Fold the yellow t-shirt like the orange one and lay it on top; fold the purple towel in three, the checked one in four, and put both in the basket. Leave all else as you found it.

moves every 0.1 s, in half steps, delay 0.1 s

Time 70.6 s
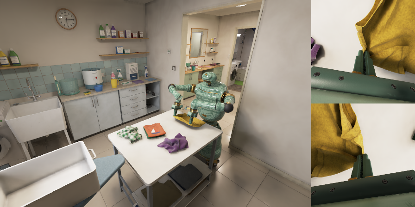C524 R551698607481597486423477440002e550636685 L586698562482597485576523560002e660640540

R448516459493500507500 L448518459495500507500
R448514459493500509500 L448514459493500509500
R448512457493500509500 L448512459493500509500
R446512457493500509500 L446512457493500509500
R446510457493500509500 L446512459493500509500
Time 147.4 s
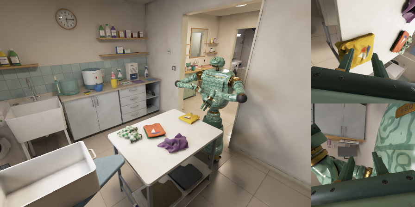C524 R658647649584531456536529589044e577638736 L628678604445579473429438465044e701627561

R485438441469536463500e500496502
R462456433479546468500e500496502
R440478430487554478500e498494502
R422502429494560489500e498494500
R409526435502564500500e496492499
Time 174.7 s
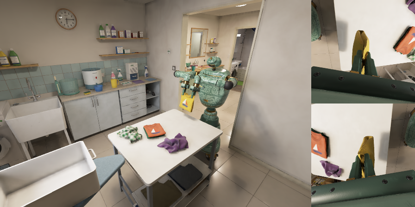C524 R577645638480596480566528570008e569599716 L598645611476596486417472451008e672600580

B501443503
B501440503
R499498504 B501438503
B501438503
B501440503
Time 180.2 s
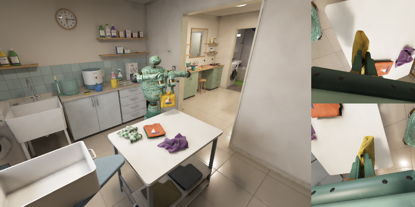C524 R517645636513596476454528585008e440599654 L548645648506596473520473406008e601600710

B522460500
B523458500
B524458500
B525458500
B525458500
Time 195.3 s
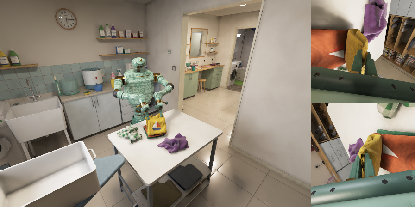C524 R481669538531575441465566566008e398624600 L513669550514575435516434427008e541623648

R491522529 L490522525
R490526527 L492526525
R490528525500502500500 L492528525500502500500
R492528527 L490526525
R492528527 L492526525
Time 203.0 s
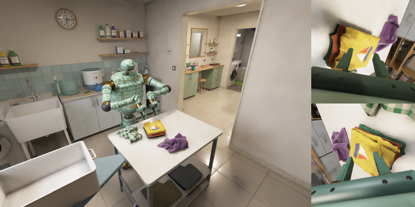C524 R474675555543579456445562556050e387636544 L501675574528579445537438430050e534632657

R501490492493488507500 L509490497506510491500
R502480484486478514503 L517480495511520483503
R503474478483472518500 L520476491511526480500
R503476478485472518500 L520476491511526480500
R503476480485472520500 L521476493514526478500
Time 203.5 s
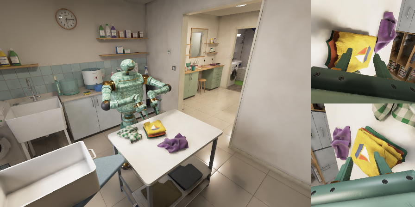C524 R474672552542578455434561544053e387632543 L504672573529579446522440423053e534629656

R503476480483472520500 L521476493514526478500
R505476481483472518500 L519476493513526480500
R503476478483472518503 L520476491511526480503
R503474478483472518500 L520474491512526478500
R503476480483472518500 L522476491512524478500
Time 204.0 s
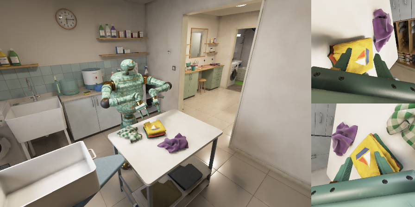C524 R475666545541579454415551512056e388626541 L510666570532579448489449415056e535622656

R505474479483472518500 L522476491513524480500
R503476478483472518500 L519476493513526480500
R503476478483472518500 L519476493511526480500
R503476480483472518500 L522476491512526478500
R503474480485472518500 L522476491512526478500
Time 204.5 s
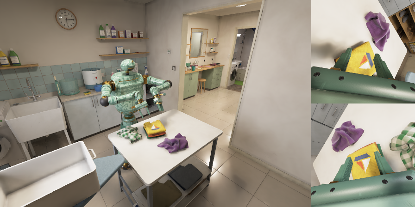C524 R477660540540578452409537482056e387621540 L515660568535579450460464416056e536617655

R503476480485472518503 L520476491513526480503
R503474478483474518500 L519474493513524480500
R505476479483472518500 L522474491511524480500
R505476481483472518500 L522476491512526478500
R503476480483472518500 L522476491512526478500
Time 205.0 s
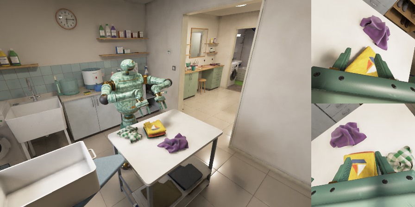C524 R478653534540578451412517455059e387616540 L521653565538578450436483425059e536612655

R503476480483472518500 L519476493511526480500
R503476480485474516500 L517476493511524481500
R502484488490484511500 L513484496508514487500
R501494496
hold
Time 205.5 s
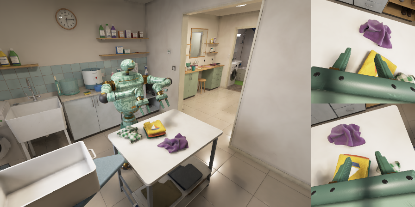C524 R479649530540577450422500437059e387613539 L525649564540577450422500437059e536609655

hold
L498498500
R500498502
Re500502498 Le502504500
Re501504496 L500498502e504508501
R498498500e501508494 L500498502e506510499
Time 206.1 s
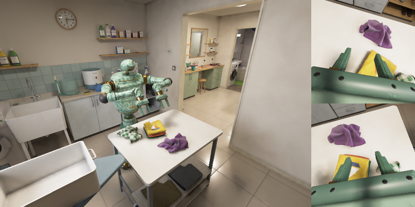C524 R479649530540577450422500438059e388613539 L525649564540577450422500437059e536609654

Re501508494 Le506508499
R500496502e503512494 Le507510497
Re503512492 Le507512497
Re506514491 L500496502e507514495
Re504516490 Le509516495
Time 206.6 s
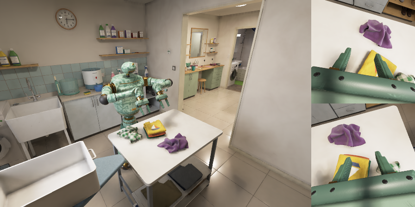C524 R479648530540577450422500438059e388616538 L525648564540577450422500437059e537612653

Re506516491 Le509516495
R498496502e506516491 Le509516493
Re506516489 Le509516493
Re508516489 Le509518493
R500498502e508516489 Le509518491
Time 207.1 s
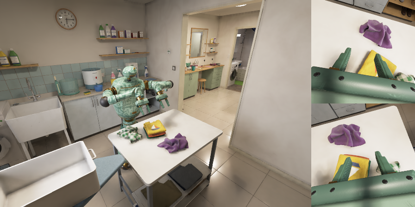C524 R479648530540577450422500438059e390620535 L525648564540577450422500437059e539616652

R500498502e508516489 Le507518491
Re508518489 L498498502e507518491
Re507518491 Le507520491
Re507514493 Le507516493
Re507512493 Le505514493
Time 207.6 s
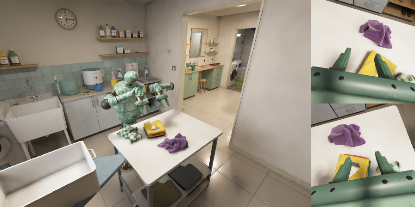C524 R479648530540577450422500438059e392625532 L525648564540577450422500437059e541621649

Re507514493 Le507516493
Re507514493 Le505516493
R500500502e505512493 L500500500e505514495
Re507512493 Le505514495
hold
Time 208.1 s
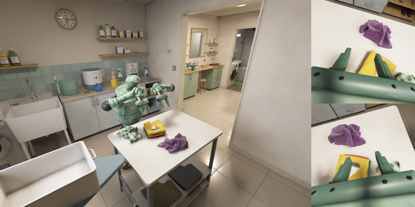C524 R479648530540577450422500437059e394628531 L525648564540577450422500437059e543625647

R500500500e505510497 L500500500e503508494
Re503508496 Le500506498
hold
R502502498
R500500500
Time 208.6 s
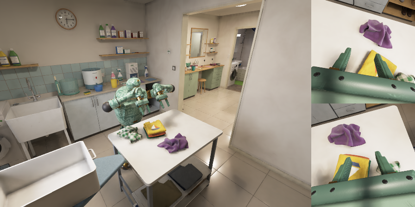C524 R479648530540577450422500438059e395630530 L525648563540577450422500437059e543627646

hold
hold
R515524484502496500500 L513524480502504502500
R527546470502494502496 L525546457502508502496
R536560461504492503500 L533560444504510503500
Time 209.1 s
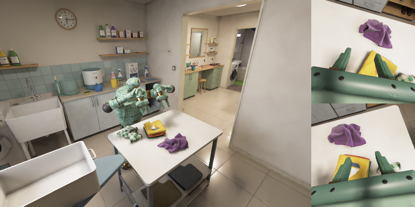C524 R480651528541577451423500436058e395632529 L527651561539577450421500439059e543628646

R536556461504492503497 L531558446504510503496
R532554463502492502500 L528554448502510502500
R532554463502492502497 L530556448502510500500
R534556463502492500500 L533556446502512500500
R534556463502492500500 L531556446502512502495
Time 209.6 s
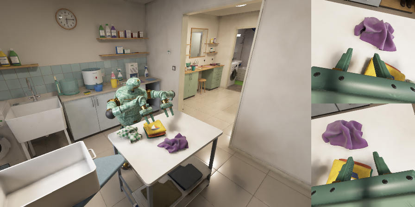C524 R490666517542580456428500431048e400645527 L535667547533580450416500446051e543643638

R534556465502492502500 L528556448502510502500
R534554465502492502500 L530556450502510500500
R529556470502492502500 L529558456502510500500
R524560477502492502497 L524560461502510502500
R520562479502492502500 L523562467502512502500
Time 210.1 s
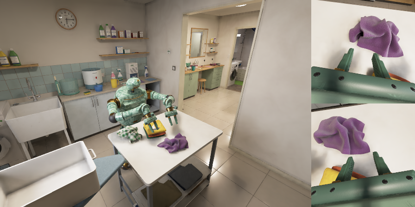C524 R498681508543582461433500426048e406656528 L543682534526582449411500454046e540653631

R519562481504492503500 L525562468502512500500
R519562481504492503500 L523564467504512501500
R517558482502494502500 L521558471504510501500
R510536489500496502500 L513536482
hold
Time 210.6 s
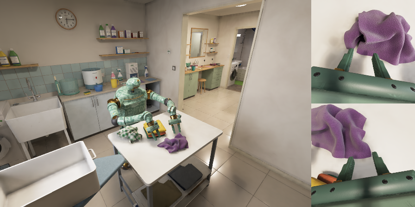C524 R503696503543584466437500422045e410665530 L548696526520584450407500463046e534661624

hold
R498498502
R500502500 L500502500
R503516496 L499516496
R505530493 L497530493500502500497
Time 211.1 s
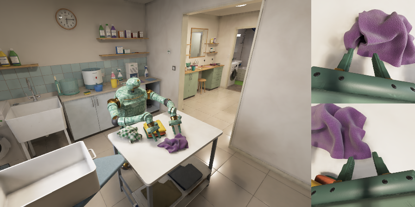C524 R504698503543584466438500422045e410666530 L549699525520584450407500463046e533662624

R507538491 L495538493
R507538491 L497538493
R507530493 L499530494
R505524495 L501524494
R505520497 L501520494
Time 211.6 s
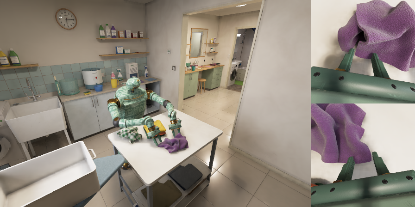C524 R505707501543584466438500422045e412670532 L549707523519584449407500464043e531666622

R505518497 L501518494
R503510496 L501512496
hold
L502510498
hold
R502508498500500502493 L502510498502498500493
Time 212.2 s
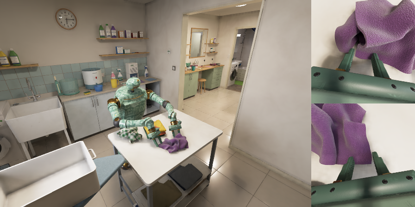C524 R506710500543584466438500422046e413671533 L549710522519584449407499464044e529667621

R502508500 L500510498
R502506500500500502492 L498510498502500498492
R502506502
R504506503500500500492 L498510500500500498493
L496510499
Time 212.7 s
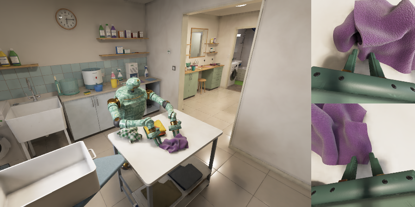C524 R507710500543584466438500422022e413671533 L548710521519584449407499464022e529667620

R504506503500500502493 L498510500502500500493
L496510497
R504506503502500502494 L496510497502500500494
R503506505
R503506505500500500495 L496510499502500498495
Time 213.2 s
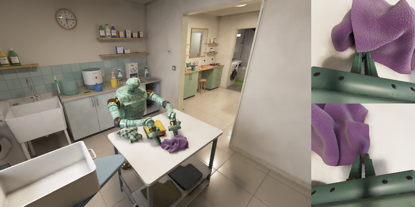C524 R507710501543584466438500422009e414671533 L548710521519584449407499464009e529668620

R503506505500500500500 L496510499
L494510499502500500500
hold
hold
hold
R503484494500510500500 L502488500500502500500
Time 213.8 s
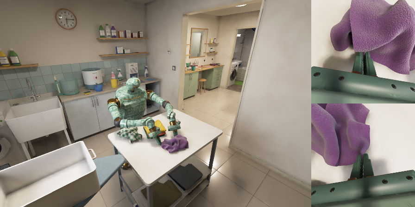C524 R508710501543583466438500422004e414672533 L547710521520584449407500464005e529668620

R506462489498522498500 L504464503498502500500
R506442487497528495500 L507444505496502499500
R502438488495526495500 L505438509494502499500
R500436488494516497500 L505438509494496497500
R502436490495504495500 L507436507492492497500
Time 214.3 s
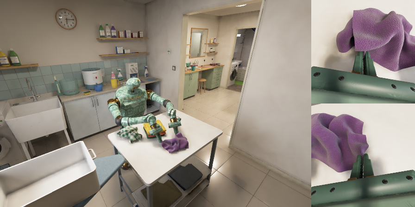C524 R509700499539582458426501433004e417666534 L548701521519582447406499465005e531664622

R501434492495498495500 L507434509492490497500
R501434492493498495500 L506432511492488497500
R503434494493498495500 L506432511492488497500
R503434492493498493500 L509434509492488497500e511466508
R501432492493498493500 L509434509492488497500
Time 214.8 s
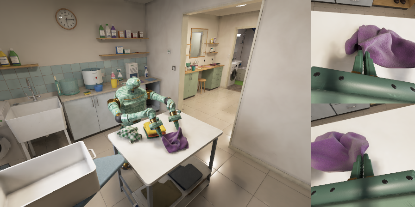C524 R510684496542578453425500434004e418659533 L550684524527578443410500457005e535658625

R501434492493498495500 L507434509493488495500
R500430498493498493500 L504430511491490494500
R499428504491500493500e494466499 L502428512491492494500
R499428506491500491500 L502428510491494494500
R499428506491500491500 L500426510489496492500
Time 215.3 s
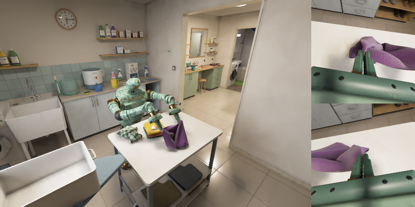C524 R510666495547572449426500432004e418652533 L552666526535572440414500449005e537649627

R499428504491500493500 L500426510489496492500
R499426504491500493500 L500428510489496492500
R499426506489500490500 L500428510489496492500
R499428506489502490500 L500428510489496494500
R499428506491502491500 L500426510489496494500
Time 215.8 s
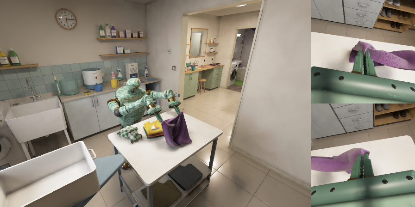C524 R510647496553564444427500432004e417644533 L552648528542564435416500446005e537642629

R499430506491500493500 L500432510491496494500
R497456504 L499456508495496495500
L499482504496498497500
R500498500
hold
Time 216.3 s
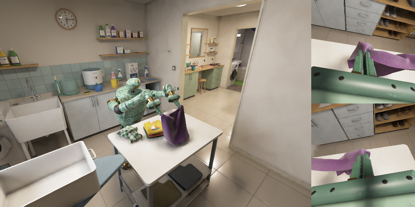C524 R510634497555558440426500432004e418638535 L552634530546557432417500444005e536637630

hold
R497492504 L498492502
R497482504498500498500e497488506 L497480504e492484501
R497466504e498476512 L495466505e486474502
R495452507e501464518 L495454507e482466501
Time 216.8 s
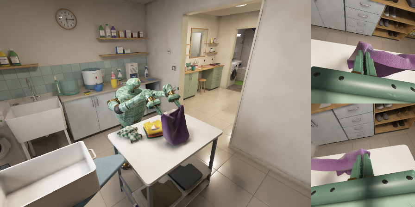C524 R510633497556557440426500432004e418637535 L553633530546557432417500444005e536636630

R495448505e506460523 L495448503e478464499
R498450502e506458523 L500450500e476460498
R498454502e504460523 L500454502e478462501
R499456504e503458523 L497456504e480462501
R498460502e501460520 L497460504e481464503
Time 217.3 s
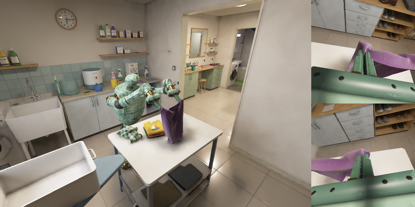C524 R510620497556557440427500432004e419627541 L552620531546557432417500444005e530626630

R498464500e501462518 L498464502e481464503
R500460500e503460521 L500462500e480462501
R500462502e503462521 L500464500e480466501
R498460502e503460521 L500460502e480462501
R498460502e503460521 L498460502e480460501
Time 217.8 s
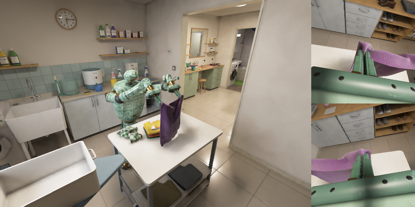C524 R510610497556557440426500432004e420616546 L552610531546557432417499444005e525616630

R498464502e503462521 L498464502e480464501
R500462502e504456523 L500462500e478460501
R500456500e506450527 L500456500e474452500
R500452500e508446530 L500454502e472450498
R500454500e509448530 L500456500e470450497
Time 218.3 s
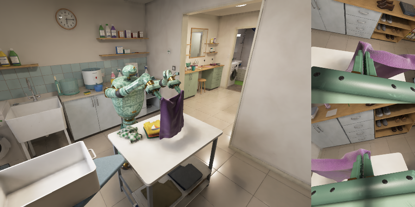C524 R510601497556557440426500432004e421605552 L552601531546557432417499444005e519605630

R500462500e508452526 L502464498e472456498
R502476500500500500500e507464521 L500476498e478466497
R500488498e506480513 L500488500502500500500e485484494
Re505494507 L500498500e491496494
hold
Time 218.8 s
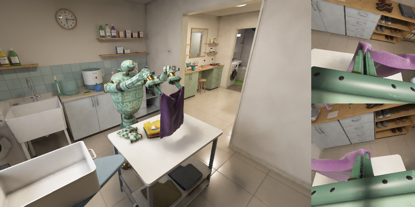C524 R510592497556557440426501432004e423594559 L552592530546557432417499444005e512595629

R500494500500500500500
hold
hold
hold
hold
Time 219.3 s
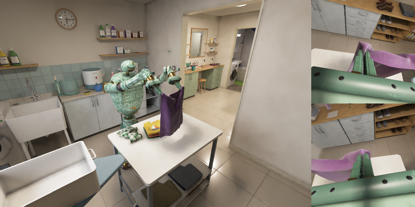C524 R510592497556557440427500432004e423594559 L552592530545558432417500444005e512595629

hold
hold
hold
hold
hold
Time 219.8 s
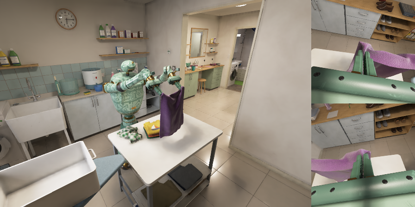C524 R510592497556557440427500432004e423594559 L552592530545558432417500444005e512595629

hold
hold
hold
hold
hold
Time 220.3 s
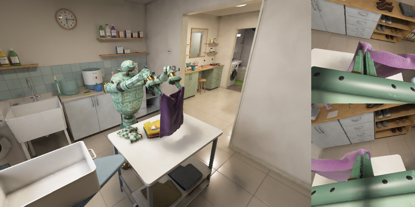C524 R510592497556557440427500432004e423594559 L552592530545558432417500444005e512595629

hold
hold
hold
hold
hold
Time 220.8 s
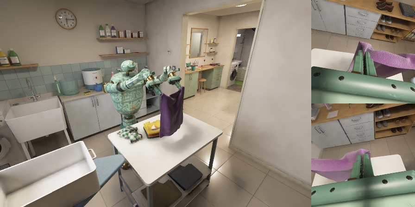C524 R510592497556557440427500432004e423594559 L552592530545558432417500444005e512595629

hold
hold
hold
hold
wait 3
B499504500
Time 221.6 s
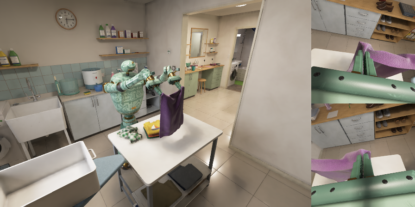C524 R510592497556557440427500432004e423594559 L552592530545558432417500444005e512595629

B498511500
B496519500
B494526500
B492533500
B491540500
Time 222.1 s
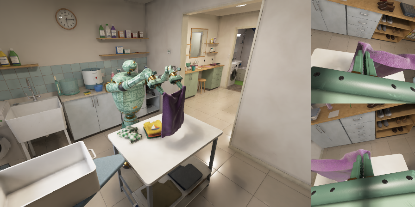C524 R515592502556557440427501432004e427594564 L557592535546558432417500444005e517595634

B490545500
R501498504 B489549500
B488553500
B488556501
B487558501
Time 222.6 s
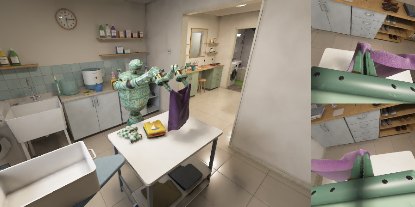C524 R530592521556557440427500432004e443594583 L572592554545558432417500444005e532595653

B487558500
B488557500
B488555500
B488551500
B489548500
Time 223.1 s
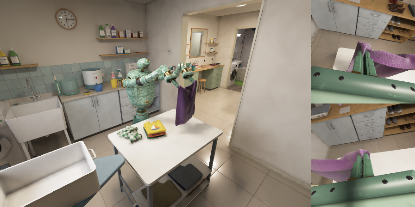C524 R550592545556557440427500432004e462594607 L592592579546558432417499444005e551595677

B491543500
B492537500
B493530501
B495523501
B497516500
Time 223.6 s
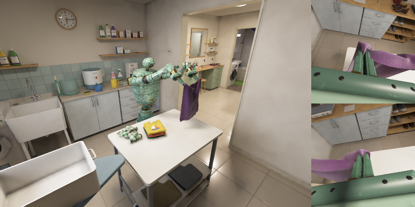C524 R564592562556557440427500432004e476594624 L606592596545558432417499444005e565595694

B498508500
hold
hold
hold
hold
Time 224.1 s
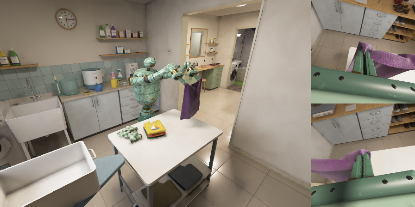C524 R566592565556557440427500432004e479594627 L608592599546558432417500444005e568595698

hold
hold
hold
hold
R480496525504500503500 L480496525504498503500
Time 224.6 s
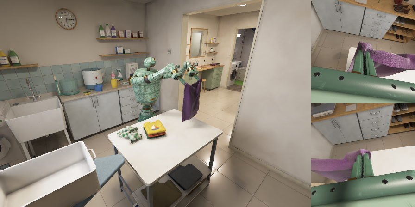C524 R566592566556557440427500432004e479594627 L608592599546558432417500444005e568595698

R460494548509502507500 L462492549507498507500
R448492559511502510500 L452490561511498508500
R448492559511502510500 L452488561513498508500
R449492557511504510500 L452492559513496510500
R449494557511504510500 L452492559511496510500
